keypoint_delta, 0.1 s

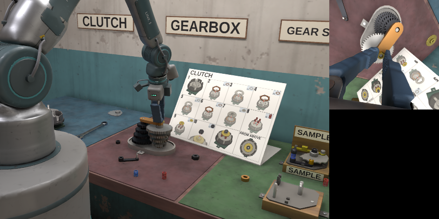R -10 372 1118, 6 97 24, 21 -25 95, 15. Base. Camera 497, 1 29 96, 100 -2 0

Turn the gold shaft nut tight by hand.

R494503503515497510520504478 B500500500
